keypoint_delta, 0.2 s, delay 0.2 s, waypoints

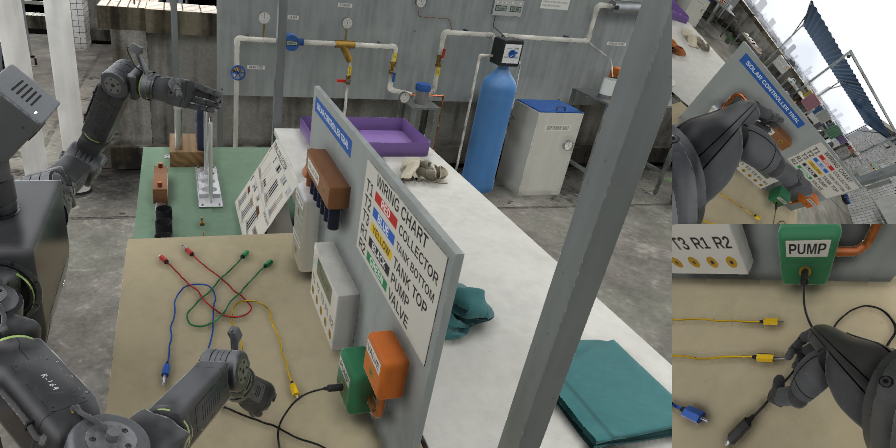R -96 821 834, -36 73 57, 91 40 6, 15, tips 14 21 90, 14 59 92, 5 37 62, -8 34 55, -18 33 50. L -268 348 1230, 68 0 -73, -72 -16 -67, 81, tips 13 10 103, 18 -89 104, 3 -89 105, -11 -90 102, -24 -88 86. Base. Camera 879, 4 46 89, 100 -10 0

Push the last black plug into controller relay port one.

R477503531478524437481514471t500500500i500501500m500500500r500500499l500500499 L500500500500500500500500500 B500500500
